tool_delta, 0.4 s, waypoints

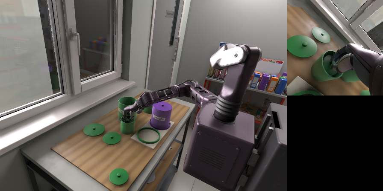R -45 578 844, -7 100 3, -89 -8 44, 8, tips 11 29 104, 20 50 106, 5 51 106, -8 36 47, -18 35 43. Base. Camera 667, 4 43 90, 100 -9 0

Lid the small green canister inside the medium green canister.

R500500502500500500509t500496500i500504500m500504500r500500500l500500500 B500500500
